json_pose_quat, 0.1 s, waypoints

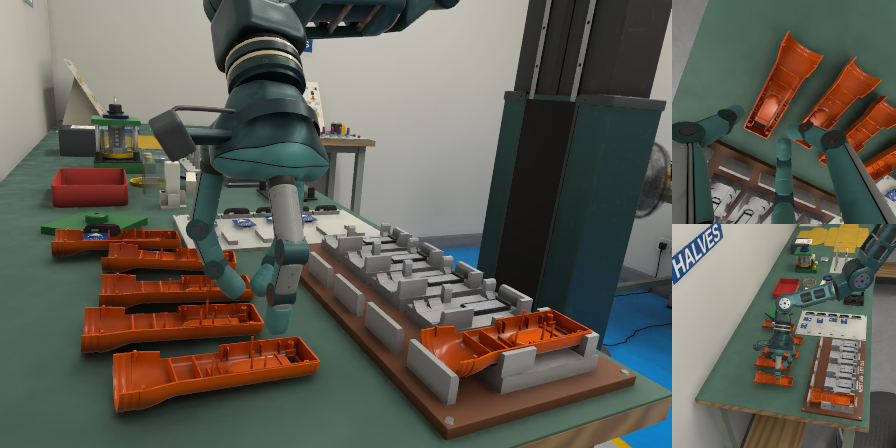R 467 267 66, 7 1 -100, 14 -99 0, 40, tips 0 -60 153, 11 6 152, -11 6 152. Base. Camera 537 634 225, -35 -90 -27, -94 34 8
{"arm": {"position": [0.467, 0.267, 0.066], "rotation": [0.001, -0.997, -0.071, -0.036], "gripper": 0.040, "thumb": [0.000, -0.060, 0.153], "index": [0.011, 0.006, 0.152], "middle": [-0.011, 0.006, 0.152]}, "base": [0.000, 0.000, 0.000]}

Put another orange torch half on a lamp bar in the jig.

{"arm": {"position": [0.460, 0.266, 0.028], "rotation": [0.001, -0.997, -0.072, -0.037], "thumb": [0.000, -0.061, 0.153]}, "base": [0.001, 0.000, 0.000]}
